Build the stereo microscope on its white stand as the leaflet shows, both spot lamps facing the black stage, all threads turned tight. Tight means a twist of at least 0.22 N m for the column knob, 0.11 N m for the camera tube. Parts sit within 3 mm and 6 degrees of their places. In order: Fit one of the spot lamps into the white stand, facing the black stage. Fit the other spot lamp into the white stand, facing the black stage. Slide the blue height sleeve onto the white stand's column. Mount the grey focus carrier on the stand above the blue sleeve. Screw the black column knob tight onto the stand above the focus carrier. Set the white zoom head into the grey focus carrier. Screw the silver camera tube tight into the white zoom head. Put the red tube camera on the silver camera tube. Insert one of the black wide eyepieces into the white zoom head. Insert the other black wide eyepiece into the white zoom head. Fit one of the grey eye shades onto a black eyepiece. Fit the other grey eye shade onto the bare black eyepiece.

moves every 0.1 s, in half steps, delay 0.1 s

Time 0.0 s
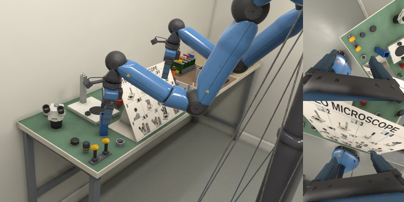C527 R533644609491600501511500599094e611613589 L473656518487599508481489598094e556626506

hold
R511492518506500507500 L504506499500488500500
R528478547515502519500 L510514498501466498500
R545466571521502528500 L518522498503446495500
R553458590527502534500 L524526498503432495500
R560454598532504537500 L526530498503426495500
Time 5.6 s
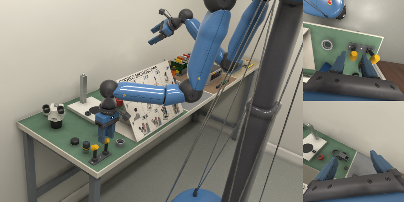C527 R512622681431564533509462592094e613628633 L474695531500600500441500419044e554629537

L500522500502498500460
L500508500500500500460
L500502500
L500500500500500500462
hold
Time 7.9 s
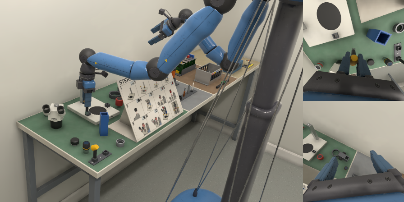C527 R512622681431564533509462592094e613628633 L445680586500600499555499416022e519615558

L548508614502452502500
L554510610502470502500
L554510608502484500500
L550510604
L541520579
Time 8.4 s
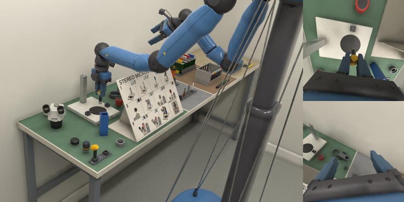C527 R512622681431564533509462592094e613628633 L459683617500600499579500438022e522612571

L526524549
L511516522
L502504506
hold
hold
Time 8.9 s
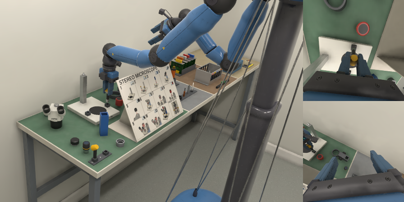C527 R512622681431564533509462592094e613628633 L464687627500600500579500438022e522610575

hold
L500504500
L500510498
L500510498
L500510498
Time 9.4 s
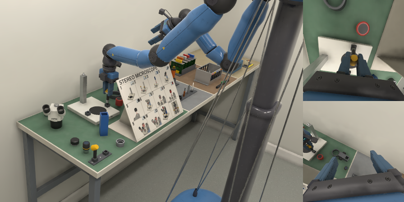C527 R512622681431564533509462592094e613628633 L464689627500600500579500438022e522610575

L500510500498502498500
L500510500
L500510500500500500500
L502512498
L502510500
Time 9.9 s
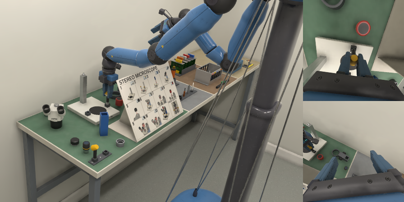C527 R512622681431564533509462592094e613628633 L464692626501600499578499438022e520608577

L502510500
L500510498
L500510498
hold
hold
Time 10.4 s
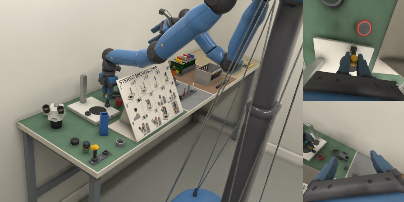C527 R513622681431564533509462592094e613628633 L464694626501600499578499438022e519607578

hold
L498500500
hold
hold
hold
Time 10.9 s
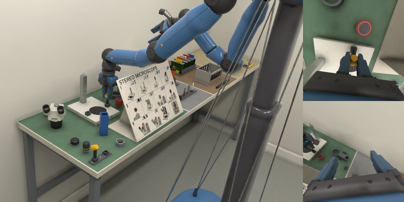C527 R512622681431564533509462592094e613628633 L463694627501600499578499438022e519607578

L500500500500500502514
hold
L500500500500500500500
hold
hold
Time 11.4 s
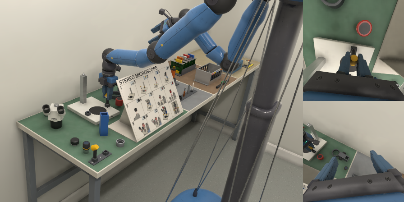C527 R512622681431564533509462592094e613628633 L464694627501600499578499438022e519607578

hold
hold
hold
hold
L500500500
L500498500
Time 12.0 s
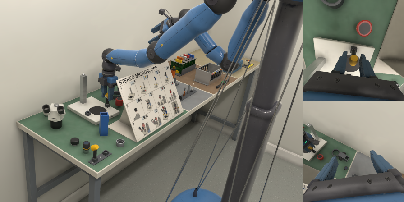C527 R512622681431564533509462592094e613628633 L463694627501600499578499438036e519607578

L502480500
L502456498
L499436484
L495424462500500500508
L488430432
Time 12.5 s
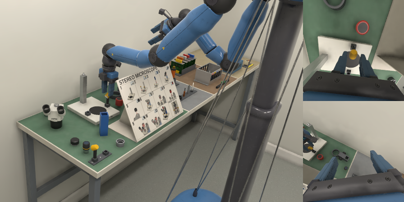C527 R512622681431564533509462592094e613628633 L463683624500600499578499438036e524612572

L481444405
L478458391502498498500
L476470387504492500500
L474484387514476502500
L474496389526460503500
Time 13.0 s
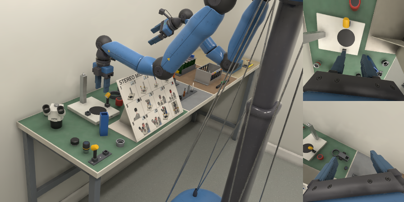C527 R512622681431564533509462592094e613628633 L458670598500600503581502442044e528620556

L476504391532452505500
L478508393532448505500
L488514392532448505500
L498518390534448505500
L510522394534448505500
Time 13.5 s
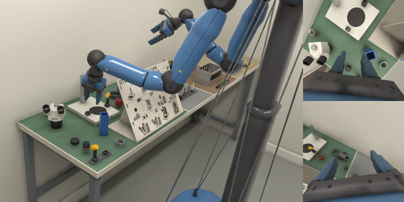C527 R512622681431564533509462592094e613628633 L452672567488594531598517488044e540626539

L522524395532448507500
L534528399532448507500
L543530404532450505500
L545532404532450505500
L545532404532448505500
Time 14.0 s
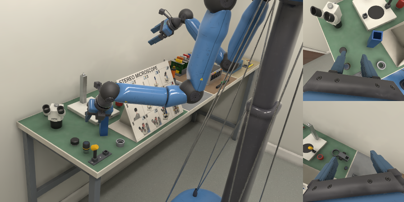C527 R512622681431564533509462592094e613628633 L460680539463579548589516542044e559629536

L547532406532450505500
L545530408530452505500
L535526425524462503500
L524518447518472501500
L513510472510486502500
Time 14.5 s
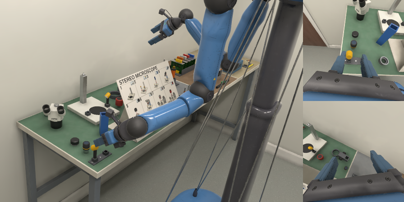C527 R512622681431564533509462592094e613628633 L472687515439563547562502578044e565630539

L504504492502496500500
hold
hold
L500500500
L494504504
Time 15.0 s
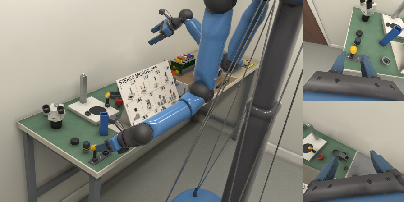C527 R512622681431564533509462592094e613628633 L473688513436562546559500581044e565630539

L480514513
L469524521
L467528523
L469528523
L473524519
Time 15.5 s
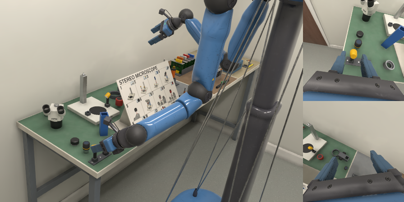C527 R512622681431564533509462592094e613628633 L466694517437562546559500581044e562630536

L481518515500498502460
L490510508500498502460
L496504502500500500460
hold
L500500500500500500469
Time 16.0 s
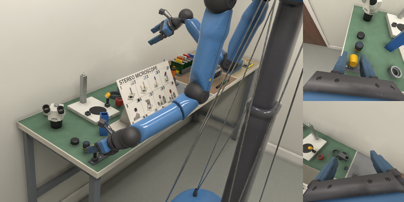C527 R512622681431564533509462592094e613628633 L462697520436562546559500581024e560629535

hold
hold
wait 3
L502476500
L502452500
L500442500
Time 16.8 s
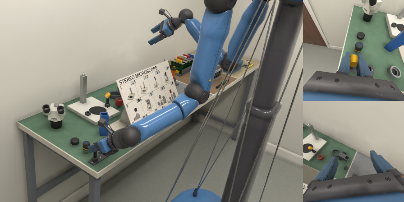C527 R512622681431564533509462592094e613628633 L462694520436562546558500581022e562630536

L500446502
L500466500
hold
hold
L498500500
